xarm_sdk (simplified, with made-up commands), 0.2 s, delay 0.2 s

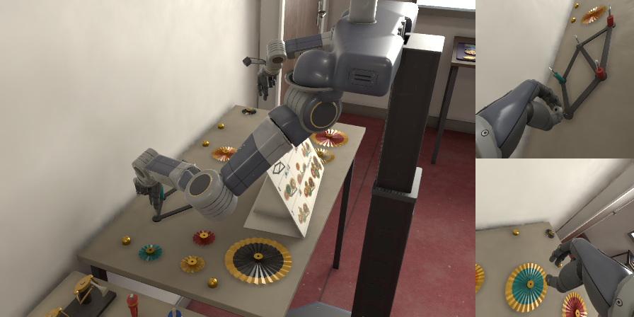R 446 -479 1004, 0 0 -100, 55 -84 0, 27, tips 15 26 124, 24 68 125, 6 68 125, -10 40 66, -21 39 59. L 566 152 866, 0 0 -100, -64 77 0, 9, tips 15 -34 124, 23 -58 125, 7 -58 125, -10 -43 56, -22 -42 51. Base. Camera -148 1169 1735, 34 -79 -50, -92 -39 0
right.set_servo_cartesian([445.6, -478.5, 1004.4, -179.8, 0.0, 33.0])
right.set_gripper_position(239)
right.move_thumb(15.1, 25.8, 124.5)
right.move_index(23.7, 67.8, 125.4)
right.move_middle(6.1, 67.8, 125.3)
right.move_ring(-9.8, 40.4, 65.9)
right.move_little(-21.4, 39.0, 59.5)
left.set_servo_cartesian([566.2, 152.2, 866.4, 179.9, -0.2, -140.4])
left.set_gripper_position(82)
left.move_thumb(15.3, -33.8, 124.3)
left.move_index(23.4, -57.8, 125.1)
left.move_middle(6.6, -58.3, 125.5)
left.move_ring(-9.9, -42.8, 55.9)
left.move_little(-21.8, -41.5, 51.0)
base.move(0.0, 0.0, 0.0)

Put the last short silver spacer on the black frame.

right.set_servo_cartesian([445.7, -478.3, 1004.4, -179.8, -0.1, 33.0])
right.set_gripper_position(242)
right.move_thumb(15.3, 25.9, 124.5)
right.move_index(23.7, 67.6, 125.4)
right.move_middle(6.0, 67.1, 125.3)
right.move_ring(-9.9, 40.4, 65.1)
right.move_little(-20.8, 39.2, 58.9)
left.set_servo_cartesian([565.6, 152.4, 856.0, 179.8, -0.2, -140.4])
left.set_gripper_position(0)
left.move_thumb(16.5, -44.8, 121.1)
left.move_index(22.6, -52.3, 123.3)
left.move_middle(6.3, -53.1, 123.2)
left.move_ring(-10.2, -42.3, 56.0)
left.move_little(-21.4, -41.5, 50.9)
base.move(-0.1, 0.1, 0.0)
